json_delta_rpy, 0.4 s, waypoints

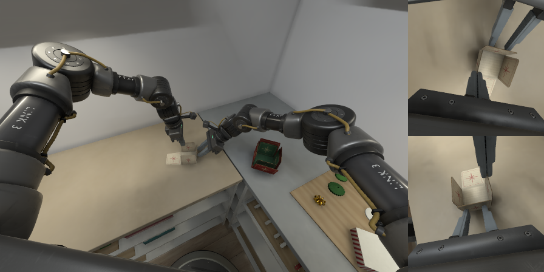R 570 94 846, -15 65 -74, 97 23 0, 28. L 590 182 872, 4 -17 -98, -97 -23 0, 0. Base. Camera 129 12 1425, 68 10 -73, 14 -99 0

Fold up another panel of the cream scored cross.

{"right": {"position": {"x": -8.3, "y": 34.1, "z": -14.2}, "rotation": {"roll": 0.0, "pitch": 0.4, "yaw": -0.5}}, "left": {"position": {"x": 0.2, "y": -0.3, "z": -1.1}}}
